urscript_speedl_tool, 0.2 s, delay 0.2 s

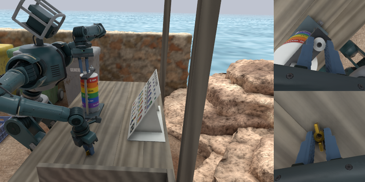R -201 598 764, 15 97 21, 83 0 -56, 18. L -285 317 1104, 10 97 -24, -89 -2 -46, 21. Base. Camera 613, 1 37 93, 100 -2 0

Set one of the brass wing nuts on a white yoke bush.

speedl(in_tool([0.000, 0.000, 0.000, 0.00, 0.00, 0.00]), a=5) # right
rq_move(254) # right
speedl(in_tool([-0.007, -0.001, 0.017, 0.00, 0.00, 0.00]), a=5) # left
rq_move(174) # left
set_base([0.000, 0.000, 0.00])
